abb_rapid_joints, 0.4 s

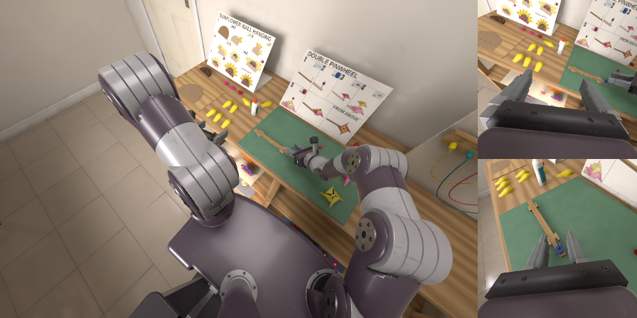R joints -22 45 46 72 -49 -44 -165, 509 119 65, 41 73 -55, 88 -48 1, 36. L joints 78 -11 58 126 -75 -58 -169, 289 391 222, 86 12 -50, 16 -99 4, 94. Torso joints 737. Base. Camera -6 42 794, 38 29 -88, 61 -79 0
T_ROB_R: MoveAbsJ [-22.0,44.9,45.7,71.9,-49.1,-43.9,-164.6], vmax, fine, tool0;
T_ROB_R: g_MoveTo 35.9;
T_ROB_L: MoveAbsJ [78.5,-10.8,58.0,125.7,-74.6,-58.0,-169.3], vmax, fine, tool0;
T_ROB_L: g_MoveTo 94.0;
Set_torso [736.8];
Set_base [0.0,0.0,0.0];

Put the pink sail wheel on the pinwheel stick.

T_ROB_R: MoveAbsJ [-12.6,38.5,41.5,78.2,-67.2,-45.0,-156.0], vmax, fine, tool0;
T_ROB_R: g_MoveTo 94.0;
T_ROB_L: MoveAbsJ [78.4,-10.9,58.0,125.8,-74.5,-58.0,-169.3], vmax, fine, tool0;
Set_base [-0.1,0.0,0.0];
